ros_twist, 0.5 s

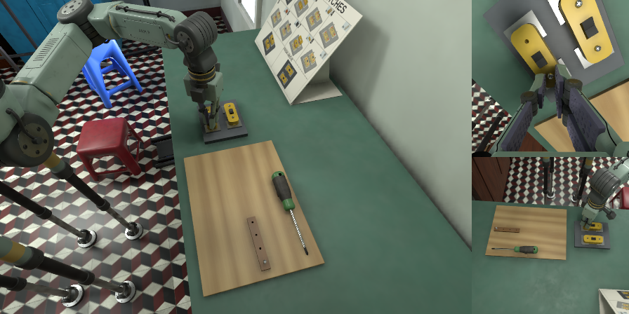R 621 146 56, 1 0 -100, 90 -43 1, 12. Camera 651 -358 552, 5 58 -81, 99 -11 -2

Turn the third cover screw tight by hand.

twist: {linear: {x: 0.003, y: -0.001, z: 0.000}, angular: {x: 0.00, y: 0.00, z: 0.50}}
gripper: {position: 0.000}
